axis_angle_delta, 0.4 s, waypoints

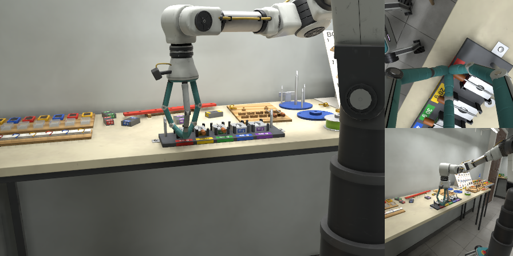R 493 -100 33, 0 0 -100, 76 -65 0, 0, tips 0 -7 197, 6 3 198, -4 3 199. Base. Camera -183 696 342, 61 -75 -27, -78 -63 -3

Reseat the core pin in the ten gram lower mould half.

position: 0.3 -0.3 0.0; rotation: 0.70 0.15 -0.69 0.2; thumb: 0.0 0.1 0.0; index: -0.2 0.2 0.0; middle: 0.4 0.0 -0.2
base: 0.0 0.0 0.0
